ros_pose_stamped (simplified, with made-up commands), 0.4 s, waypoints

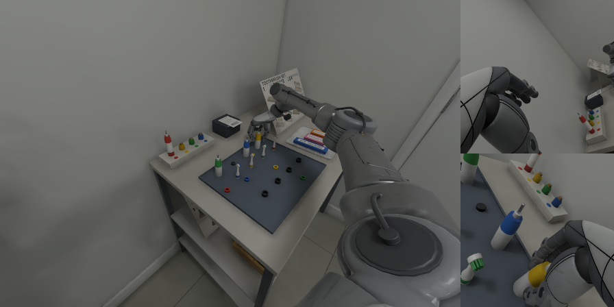R 703 -570 57, 1 2 -100, 66 75 2, 23, tips 15 30 135, 26 70 136, 7 70 136, -11 44 71. L 561 224 370, 42 -51 -75, -44 61 -66, 104, tips 9 10 133, 25 -112 135, 6 -113 135, -11 -113 131. Base. Head -32 37. Camera 129 -48 550, 67 -42 -61, -53 -85 0
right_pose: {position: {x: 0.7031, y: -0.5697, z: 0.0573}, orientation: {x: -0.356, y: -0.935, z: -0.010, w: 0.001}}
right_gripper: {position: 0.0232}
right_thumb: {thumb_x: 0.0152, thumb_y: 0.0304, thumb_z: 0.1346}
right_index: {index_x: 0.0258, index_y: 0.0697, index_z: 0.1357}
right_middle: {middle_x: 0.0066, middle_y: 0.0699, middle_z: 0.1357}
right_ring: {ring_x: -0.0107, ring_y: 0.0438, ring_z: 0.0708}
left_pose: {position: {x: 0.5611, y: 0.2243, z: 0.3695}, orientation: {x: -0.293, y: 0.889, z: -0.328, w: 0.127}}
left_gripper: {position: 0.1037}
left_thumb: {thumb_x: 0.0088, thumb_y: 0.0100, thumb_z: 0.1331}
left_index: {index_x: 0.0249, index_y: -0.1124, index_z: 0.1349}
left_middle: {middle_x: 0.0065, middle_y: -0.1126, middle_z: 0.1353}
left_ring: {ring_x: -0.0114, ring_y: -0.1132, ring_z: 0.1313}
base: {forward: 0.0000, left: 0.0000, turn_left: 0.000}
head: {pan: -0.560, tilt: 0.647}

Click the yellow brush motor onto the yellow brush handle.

right_pose: {position: {x: 0.7030, y: -0.5696, z: 0.0599}, orientation: {x: -0.356, y: -0.934, z: -0.010, w: 0.001}}
right_gripper: {position: 0.0050}
right_thumb: {thumb_x: 0.0180, thumb_y: 0.0594, thumb_z: 0.1237}
right_index: {index_x: 0.0238, index_y: 0.0560, index_z: 0.1308}
right_middle: {middle_x: 0.0056, middle_y: 0.0562, middle_z: 0.1296}
right_ring: {ring_x: -0.0108, ring_y: 0.0438, ring_z: 0.0678}
left_pose: {position: {x: 0.5613, y: 0.2244, z: 0.3694}, orientation: {x: -0.293, y: 0.889, z: -0.328, w: 0.127}}
left_thumb: {thumb_x: 0.0088, thumb_y: 0.0099, thumb_z: 0.1331}
left_index: {index_x: 0.0249, index_y: -0.1125, index_z: 0.1348}
head: {pan: -0.559, tilt: 0.647}
